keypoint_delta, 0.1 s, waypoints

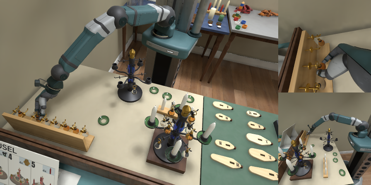R -411 712 466, -4 58 -81, -73 54 42, 12, tips 15 27 124, 15 65 126, 7 43 66. Base. Camera 785, 6 73 68, 100 -8 0

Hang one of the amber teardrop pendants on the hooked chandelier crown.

R517489526492506504510494494t501509498i501491498m500501498
